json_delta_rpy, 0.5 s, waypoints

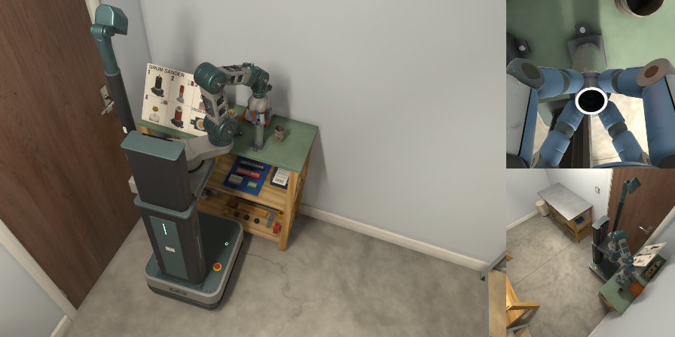R 371 -249 164, 3 -5 -100, -86 -50 0, 27, tips 0 -23 156, 23 0 156, 0 23 156, -22 0 155. Base. Camera -997 -600 1449, 63 17 -76, 29 -96 3

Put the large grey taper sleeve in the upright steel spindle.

{"arm": {"position": {"x": -0.1, "y": 0.0, "z": -2.0}, "rotation": {"roll": -0.1, "pitch": 0.0, "yaw": 0.0}, "grip": 0.27, "thumb": {"thumb_x": 0.0, "thumb_y": -8.5, "thumb_z": 0.8}, "index": {"index_x": 8.5, "index_y": 0.0, "index_z": 1.0}, "middle": {"middle_x": 0.0, "middle_y": 7.5, "middle_z": 0.6}, "ring": {"ring_x": -11.6, "ring_y": 0.0, "ring_z": 1.8}}, "base": {"forward": 0.2, "left": 0.0, "turn_left": 0.0}}
